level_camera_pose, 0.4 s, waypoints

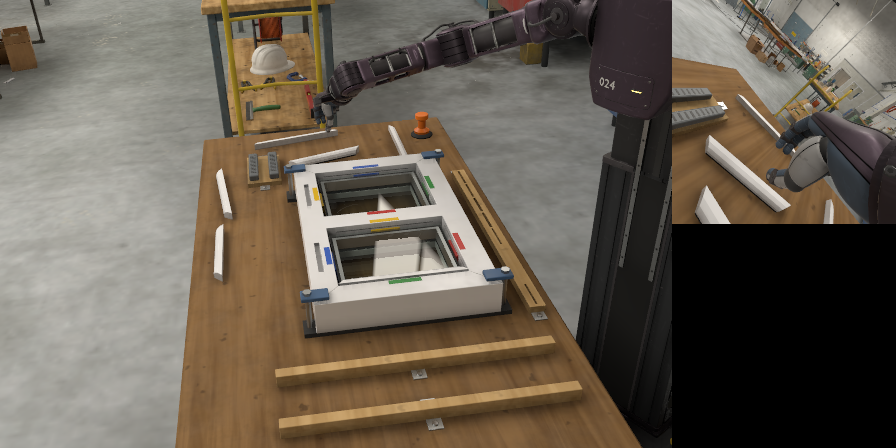R -68 726 1688, -9 98 17, -42 -19 89, 27, tips 13 19 104, 20 59 105, 5 60 106, -9 34 56, -18 33 50. Base. Camera 1675, -3 52 85, 100 5 0
R483681672491598517458481589027t500500500i500500500m500500500r500500500l500500500 B500500500

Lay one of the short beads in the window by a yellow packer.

R482703675493598518464481591028t500499500i500499500r500501500
